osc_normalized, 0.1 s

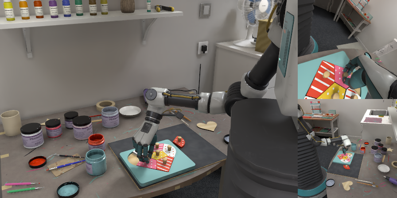R 433 -286 46, 0 0 -100, 29 96 0, 11, tips 15 34 125, 24 61 125, 6 60 126, -10 40 63, -21 39 57. Base. Camera 179 563 675, 26 -88 -40, -96 -28 -1

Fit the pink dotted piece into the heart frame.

[0.000, 0.000, 0.000, 0.000, 0.000, 0.000, 0.67, -0.003, -0.014, 0.001, 0.001, 0.017, 0.001, 0.000, 0.019, 0.000, 0.000, 0.000, 0.000, 0.000, 0.000, 0.000, 0.000, 0.000, 0.000]
